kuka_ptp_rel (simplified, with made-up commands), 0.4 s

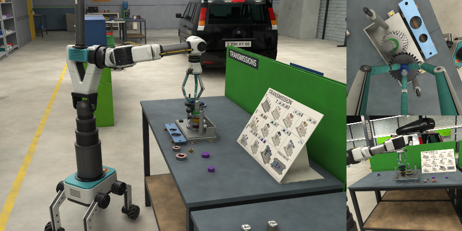R joints 83 140 -76 93 -80 95 64, 52 -707 161, 0 0 -100, 34 94 0, 22, tips 0 -17 198, 14 10 198, -16 10 198. Torso joints 283. Base. Camera -1549 -1428 665, 84 44 -32, 46 -89 0

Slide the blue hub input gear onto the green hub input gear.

PTP_REL {A1 0.18, A2 -0.01, A3 -0.89, A4 0.09, A5 -0.16, A6 -0.75, A7 -0.06}
GRIP(25.4)
SET_thumb({thumb_x 0.0, thumb_y -29.0, thumb_z 10.5})
SET_index({index_x 40.8, index_y 23.2, index_z 21.2})
SET_middle({middle_x -40.3, middle_y 22.6, middle_z 21.1})
